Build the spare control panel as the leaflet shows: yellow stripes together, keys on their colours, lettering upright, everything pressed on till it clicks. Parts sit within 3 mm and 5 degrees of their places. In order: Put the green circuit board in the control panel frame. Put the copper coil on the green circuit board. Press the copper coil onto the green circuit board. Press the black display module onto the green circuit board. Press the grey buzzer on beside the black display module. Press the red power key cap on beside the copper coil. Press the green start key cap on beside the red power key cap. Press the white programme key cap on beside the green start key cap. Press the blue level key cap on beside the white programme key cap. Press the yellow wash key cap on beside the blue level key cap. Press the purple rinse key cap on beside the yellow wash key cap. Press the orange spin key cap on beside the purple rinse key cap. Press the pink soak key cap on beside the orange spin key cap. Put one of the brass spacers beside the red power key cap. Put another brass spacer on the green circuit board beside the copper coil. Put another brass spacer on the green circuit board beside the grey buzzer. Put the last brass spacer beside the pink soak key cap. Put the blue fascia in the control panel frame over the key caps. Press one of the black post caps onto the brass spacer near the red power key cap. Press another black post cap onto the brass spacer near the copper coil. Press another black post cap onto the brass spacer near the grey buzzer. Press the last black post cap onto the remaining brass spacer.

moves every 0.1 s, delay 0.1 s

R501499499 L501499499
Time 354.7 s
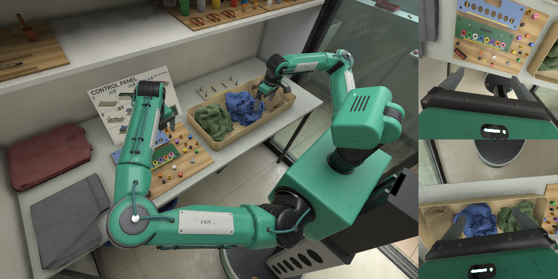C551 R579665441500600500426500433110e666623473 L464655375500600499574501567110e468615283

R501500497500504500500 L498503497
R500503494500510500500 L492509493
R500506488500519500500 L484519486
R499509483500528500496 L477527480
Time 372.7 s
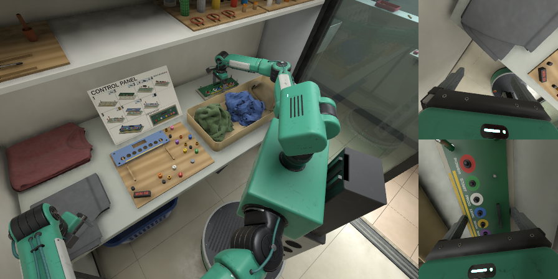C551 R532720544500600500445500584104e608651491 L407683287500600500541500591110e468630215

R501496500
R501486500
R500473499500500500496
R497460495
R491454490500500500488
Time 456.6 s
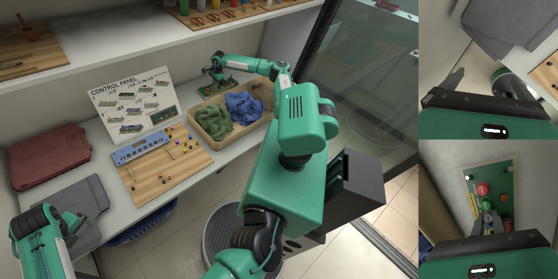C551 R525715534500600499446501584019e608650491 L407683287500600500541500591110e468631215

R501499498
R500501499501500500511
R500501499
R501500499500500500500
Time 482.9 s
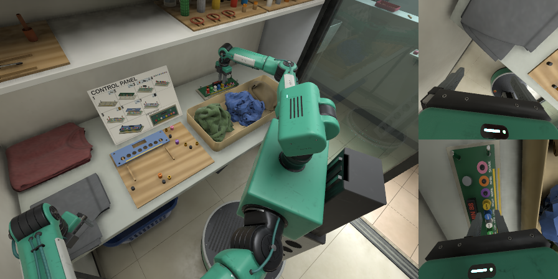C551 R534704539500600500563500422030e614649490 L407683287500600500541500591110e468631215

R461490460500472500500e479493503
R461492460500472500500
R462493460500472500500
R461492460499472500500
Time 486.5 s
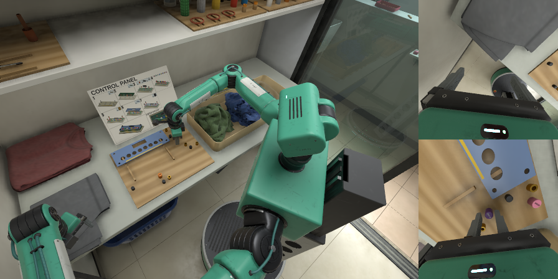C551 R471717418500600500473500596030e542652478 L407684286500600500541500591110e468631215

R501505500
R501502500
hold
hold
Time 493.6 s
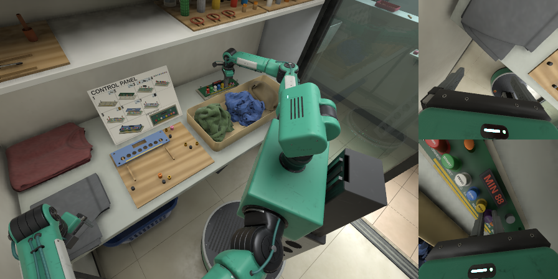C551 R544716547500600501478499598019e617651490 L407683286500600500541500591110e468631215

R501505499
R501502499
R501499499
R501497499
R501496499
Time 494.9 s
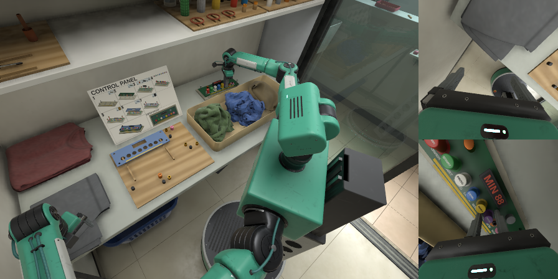C551 R544716547500600500478500598031e617651490 L407683287500600500541500591110e468631215

R501497499
R501486499
R500473498
R496459495500499500500
R491452489500497500500
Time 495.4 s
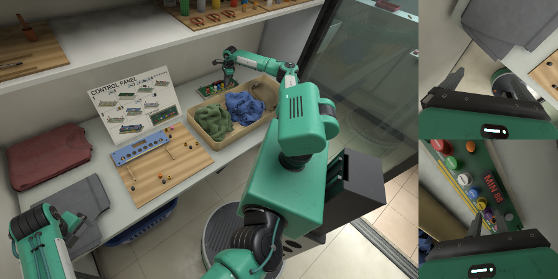C551 R544711547500600500478500598031e618651490 L407683287500600500541500591110e468631215

R479459477500497500500e492491502 Le499499502
R469473466500497500500
R463486460500496500500
R461495457500496500500
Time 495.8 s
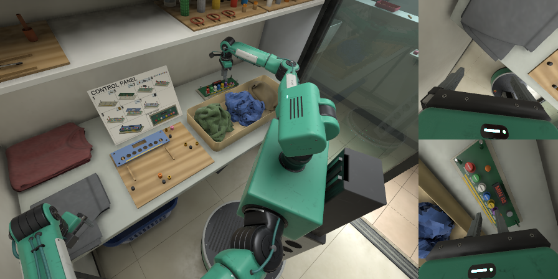C551 R536695538500600500474500597031e616648490 L407683287500600500541500591110e468631215

R461498456500497500500
R460499456499497500500
R461499457499496500500
R460499457500496500500e469496503
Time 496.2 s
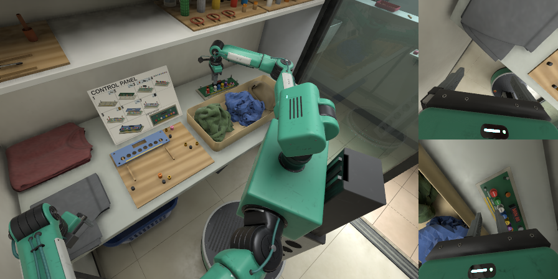C551 R521694523500600501470499595031e608647491 L407683287500600500541500591110e468631215

R460499457500497501500e469494502
R461499456500497501500e466493501
R461499456500496500500e463496500
R461499456500496500500e461499499
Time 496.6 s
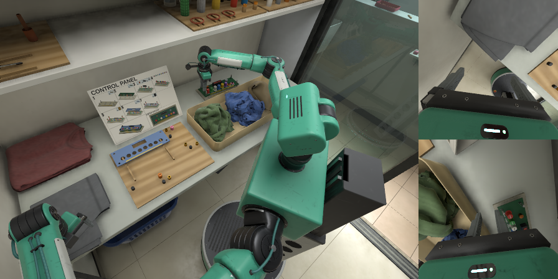C551 R502694502500600500465500594031e595645492 L407683287500600500541500591110e468631215

R462499455499497500500e460498497 Le498500502
R464500455499497501500e459496495
R465499454500496501500
R465498453500496500500
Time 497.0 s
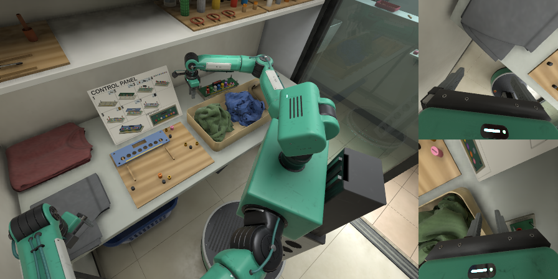C551 R486694484500600500460500592031e579644491 L407684287500600500541500591110e468631215

R467499452500496500500
R468499451500497500500
R471499450500497501500
R473500449500497501500
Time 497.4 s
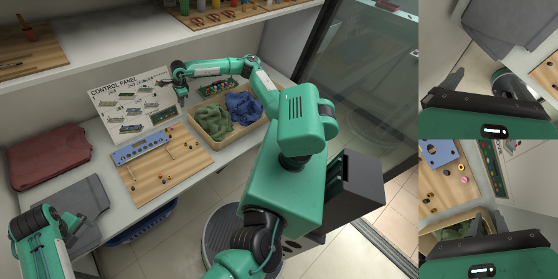C551 R472694464501600500455500589031e562643487 L407683287500600500541500591110e468631215

R476500448500496501500e462496483
R479501446499496500500
R482503445499496500500
R485505444500497500500
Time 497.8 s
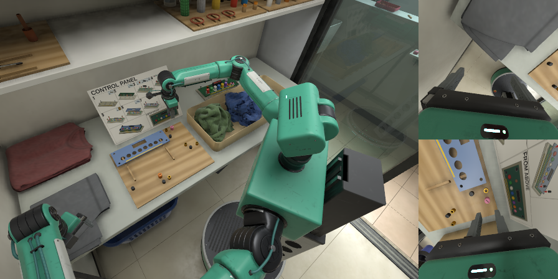C551 R461694442500600500451500587031e547641480 L407683287500600500541500591110e468631215

R489506443500497501500
R492508443500496501500
R495509443500496500500
R497510444499497500500e469502474
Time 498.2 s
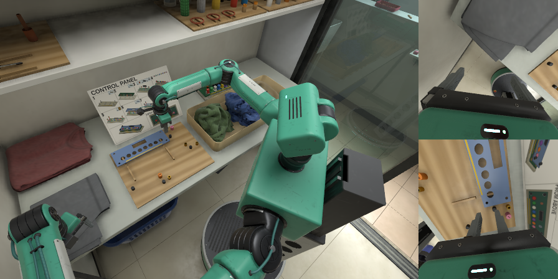C551 R456697418500600500446500584031e533643471 L407684286500600500541500591110e468631215

R500511443499497500500
R501511444500496501500
R502512444500496501500
R502513444499497500500
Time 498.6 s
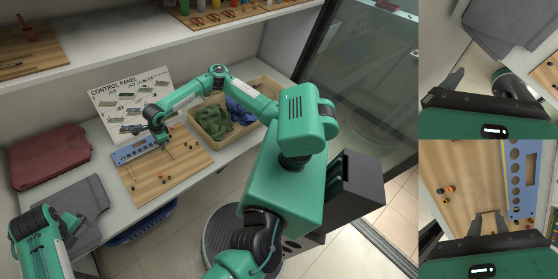C551 R455702394500600501442500582031e521644460 L407684286500600500541500591110e468631215

R502515446499497500500
R502517451500497500500
R502519465500497501500
R502519481
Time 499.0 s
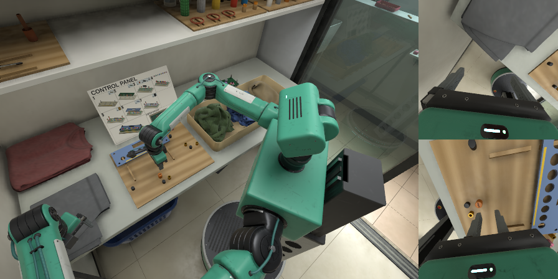C551 R455708372500600500439500579031e510647447 L407684286500600500541500591110e468631215

R501511494499499500500
hold
hold
hold
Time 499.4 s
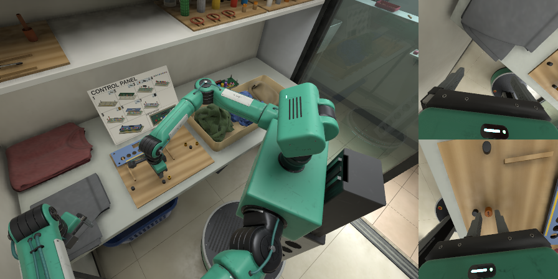C551 R456714366501600500437500578031e508650443 L407683287500600500541500591110e468631215

hold
hold
R502499502
R503500502
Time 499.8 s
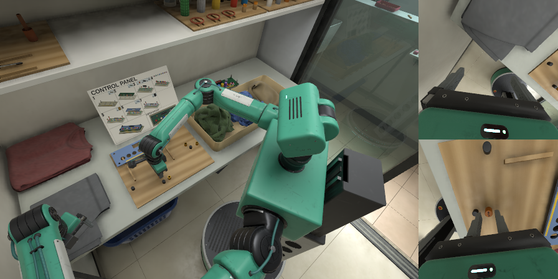C551 R456714366500600500437500578031e508650443 L407684286500600500541500591110e468631215

hold
hold
hold
R501503501
R502508501
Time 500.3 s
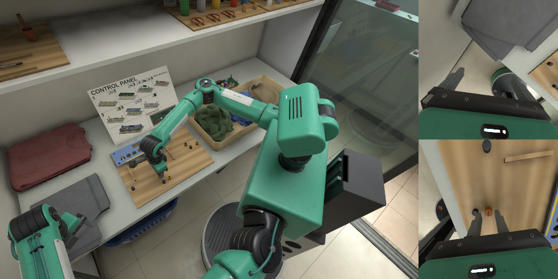C551 R456714367500600500437500578031e508651444 L407684286500600500541500591110e468631215

R502513501
R501513501
R501510501
R501505500
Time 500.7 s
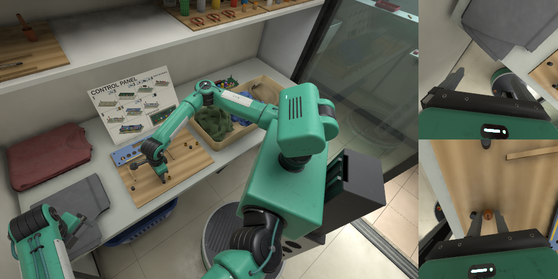C551 R456719367501600500437500578031e508653443 L407684286500600500541500591110e468631215

hold
R501500500
R502499501500500501470
hold
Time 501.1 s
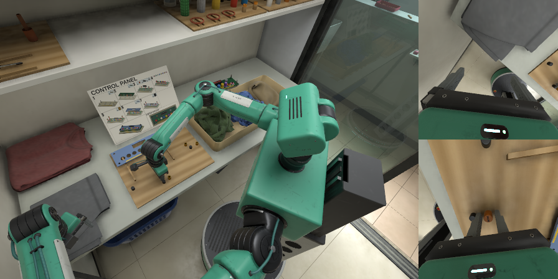C551 R456720367500600500437500578031e508654443 L407684286500600500541500591110e468631215

R501499501
hold
R501499500
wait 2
R501487500
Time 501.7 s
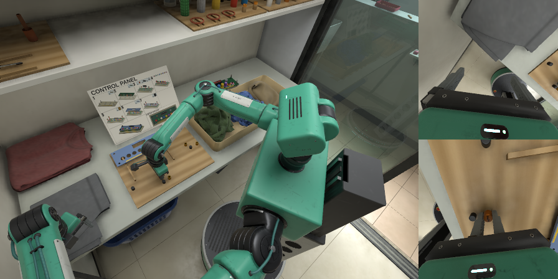C551 R456720367500600500437500578019e508654444 L407684286500600500541500591110e468631215

R501474501500501500500
R501459503500507500500
R502452506500515500500
R502448514500520500500
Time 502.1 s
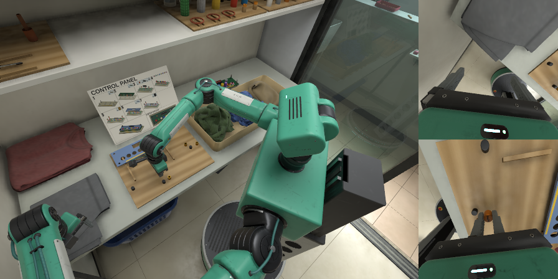C551 R456711367500600500440500580019e509649444 L407684286500600500541500591110e468631215

R502452524500521499500
R502463537500522499500
R502476547500522500500
R502489554501522500500e525492529
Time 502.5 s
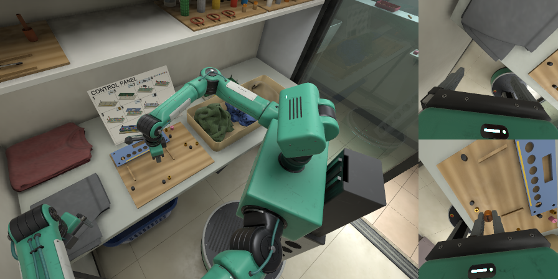C551 R456692376500600500466500594019e514639450 L407684286500600500541500591110e468631215

R502496556501522500500
R503499556500522500500
R504499557500522500500
R506499557500522500500
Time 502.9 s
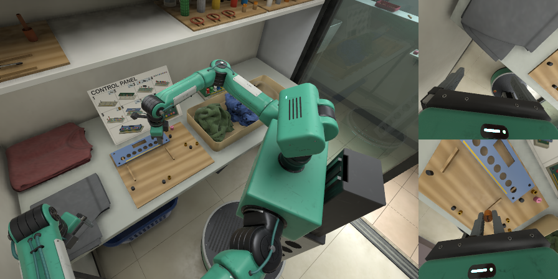C551 R456689399500600500498500600019e525637463 L407684286500600500541500591110e468631215

R507500556501522500500
R509500556501522500500
R511499555500522500500
R514499555500522500500e530500519
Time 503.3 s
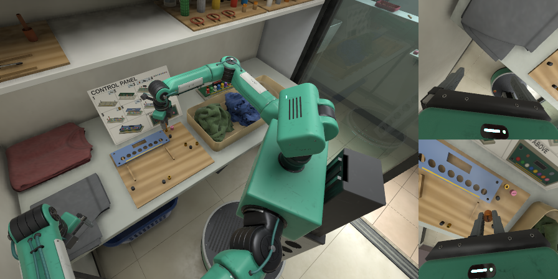C551 R458689420500600500526500597019e537638473 L407683286500600500541500591110e468631215

R517499554500522500500e532498518
R520499553501522500500
R523499552501522500500
R526500551500522500500
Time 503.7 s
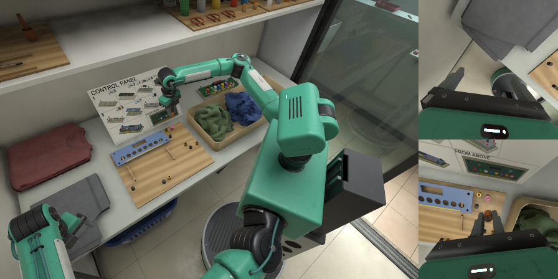C551 R465689445500600500558500581019e551638482 L407684286500600500541500591110e468631215

R528500549500522500500
R530501548500522500500
R532502547501522500500
R533503545501522499500
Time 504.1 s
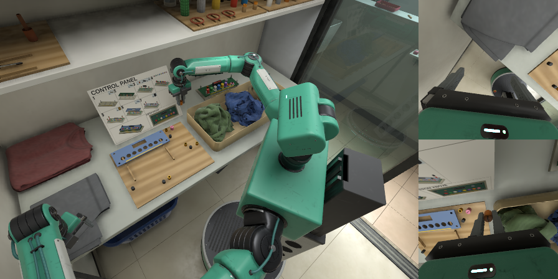C551 R476689466500600500581501559019e567640488 L407683287500600500541500591110e468631215

R534503544500522499500
R535504543500522500500e534501505
R537505543500522500500
R538505542500522500500
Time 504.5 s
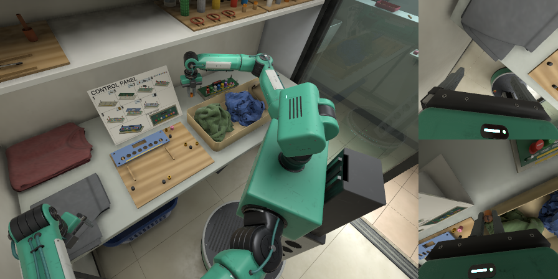C551 R487691483500600500594500534019e583642491 L407683287500600500541500591110e468631215

R538505541500522500500
R539506540501522500500
R539506540501522500500
R539506540500522500500
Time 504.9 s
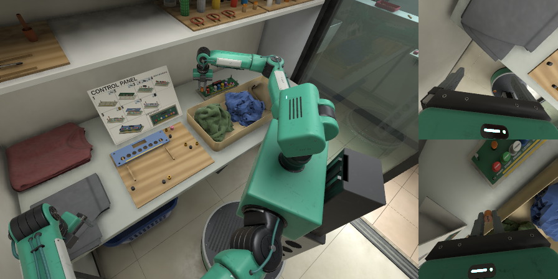C551 R505694503500600500600500498019e598645492 L407683287500600500541500591110e468631215

R539506539500522499500
R540507539501522499500
R540507539501522500500
R540506539500522500500e519501496
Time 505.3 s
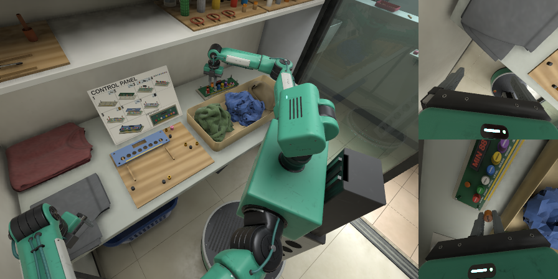C551 R521697520500600500594500467019e610647491 L407683287500600500541500591110e468631215

R539506539500522500500e515500497
R539506540501522500500
R539507539501522500500
R537511536501521500500
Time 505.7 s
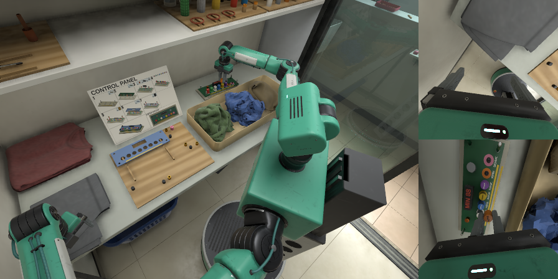C551 R537700537500600499579500439019e618648490 L407683287500600500541500591110e468631215

R532516532501520500500
R522519521501516499500
R511518510500511499500
R504511502500506500500
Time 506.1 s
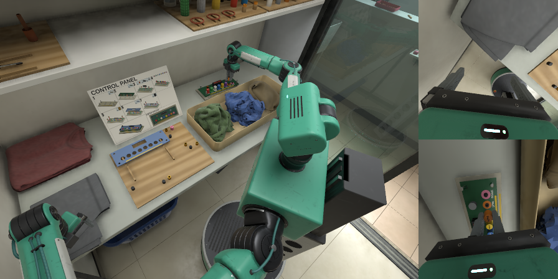C551 R550707550500600500559500419019e621649489 L407683287500600500541500591110e468631215

hold
R501499499
hold
R500500499
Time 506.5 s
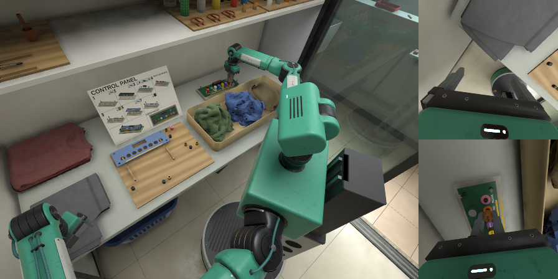C551 R551710551500600500554500416019e621650489 L407683287500600500541500591110e468631215

R500503499
R499507499
R500508499
R500507499
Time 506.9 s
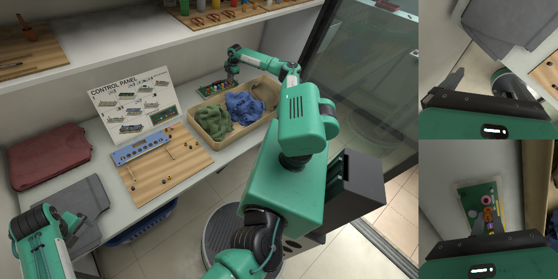C551 R550712551500600500554500416019e620650489 L407683287500600500541500591110e468631215

R501504499
hold
hold
hold
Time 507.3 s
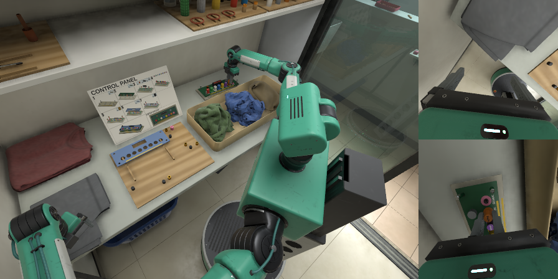C551 R550713551500600500554500416019e620650489 L407683287500600500541500591110e468631215

hold
R501496499
R501494499
hold
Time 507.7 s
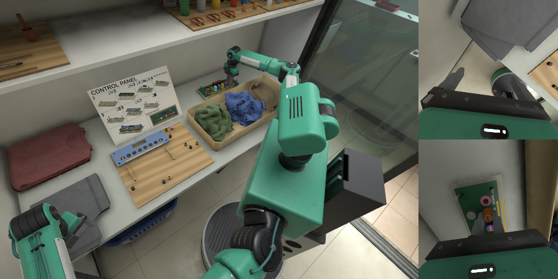C551 R550714551500600500554500416019e620650489 L407683287500600500541500591110e468631215

hold
R500501499
R500503499
hold
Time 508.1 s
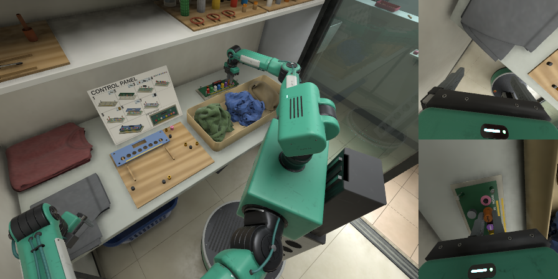C551 R550713551500600500554500416019e620650489 L407683287500600500541500591110e468631215

hold
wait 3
R500498498
hold
hold
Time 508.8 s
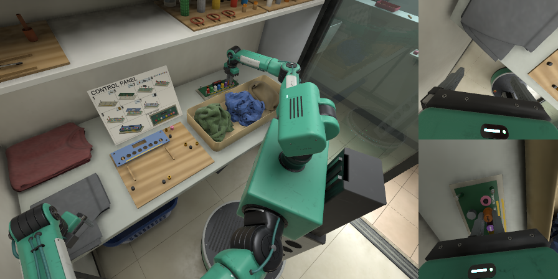C551 R550714551500600500554500416019e620650489 L407683287500600500541500591110e468631215

hold
R500503498
R500507498
R501508499
R501508499
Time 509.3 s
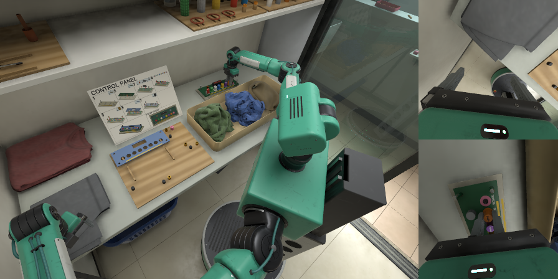C551 R550715551500600500554500416019e620650489 L407683287500600500541500591110e468631215

R501508499
hold
R501505499
R501502499
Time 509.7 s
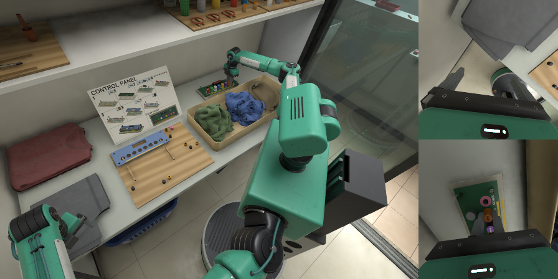C551 R550715551500600500554501416019e620650489 L407683286500600500541500591110e468631215

R501499499
R501497499
R501496499
hold
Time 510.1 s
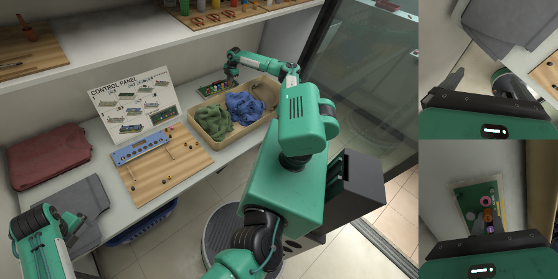C551 R550715551500600500554500416019e620651489 L407683287500600500541500591110e468631215

hold
hold
R500500499
R500502499500500500511
